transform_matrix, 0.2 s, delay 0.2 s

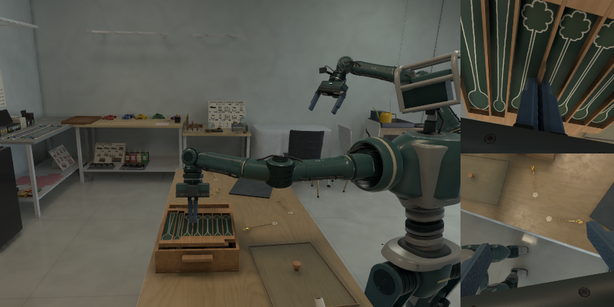R 383 175 1415, -11 53 -84, 98 20 0, 110. L 246 769 1080, -32 10 -94, -31 -95 0, 2. Base. Camera -738 1048 1577, 89 -37 -25, -38 -93 2
right matrix: -0.170 0.979 -0.111 0.383 0.825 0.203 0.528 0.175 0.540 -0.002 -0.842 1.415; gripper: 0.110
left matrix: 0.895 -0.314 -0.318 0.246 -0.297 -0.949 0.103 0.769 -0.334 0.002 -0.943 1.080; gripper: 0.002
base: 0.000 0.000 0.000

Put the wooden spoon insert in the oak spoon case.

right matrix: -0.170 0.979 -0.111 0.383 0.824 0.203 0.528 0.175 0.540 -0.001 -0.842 1.416
left matrix: 0.894 -0.314 -0.318 0.245 -0.298 -0.949 0.102 0.768 -0.334 0.004 -0.942 1.070; gripper: 0.000
